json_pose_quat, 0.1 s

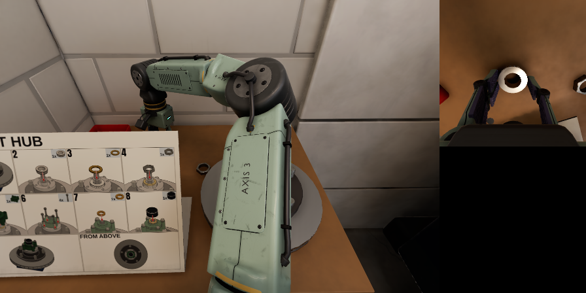R 773 232 36, 0 0 -100, -37 -93 0, 56. Base. Camera 241 6 489, 76 5 -65, 7 -100 0
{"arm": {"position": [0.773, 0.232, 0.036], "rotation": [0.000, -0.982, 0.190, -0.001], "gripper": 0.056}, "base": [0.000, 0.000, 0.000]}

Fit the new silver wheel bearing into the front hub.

{"arm": {"position": [0.769, 0.225, 0.068], "rotation": [0.000, -0.982, 0.190, -0.002], "gripper": 0.042}}
